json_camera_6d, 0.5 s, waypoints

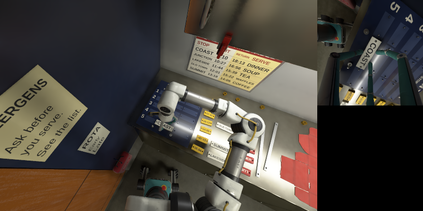R 38 115 823, 0 44 90, 45 -80 39, 46, tips 0 -32 200, 24 14 200, -24 15 199. Base. Camera 819, 0 -45 -89
{"arm": {"position": [0.038, 0.115, 0.823], "rotation": [-0.891, -0.411, 0.194, 0.454, -0.801, 0.390], "gripper": 0.046, "thumb": [0.000, -0.032, 0.200], "index": [0.024, 0.014, 0.200], "middle": [-0.024, 0.015, 0.199]}, "base": [0.000, 0.000, 0.000]}

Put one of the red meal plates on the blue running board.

{"arm": {"position": [0.138, 0.091, 0.788], "rotation": [-0.545, -0.753, 0.370, 0.839, -0.489, 0.241], "gripper": 0.057, "thumb": [0.000, -0.036, 0.200], "index": [0.031, 0.017, 0.200], "middle": [-0.029, 0.018, 0.199]}, "base": [0.000, 0.000, 0.000]}
